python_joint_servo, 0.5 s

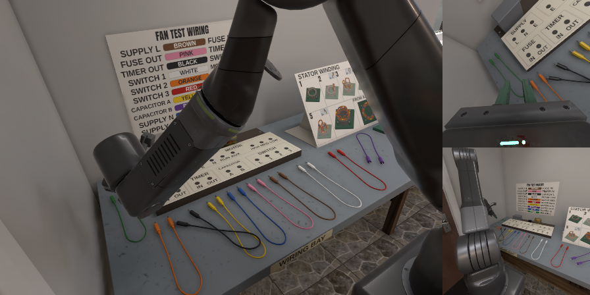R joints -53 49 85 -57 38 -46, 555 414 950, 61 -5 -79, -49 -81 -32, 24. Torso joints 480. Base. Camera 29 431 1335, 78 -38 -49, -48 -88 -9
arm.servo_j([-0.931, 0.864, 1.485, -0.992, 0.663, -0.799])
arm.gripper.move(0.024)
torso.move(0.480)
base.move(0.000, 0.000, 0.000)

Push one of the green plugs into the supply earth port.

arm.servo_j([-0.780, 1.100, 1.237, -1.248, 0.499, -1.316])
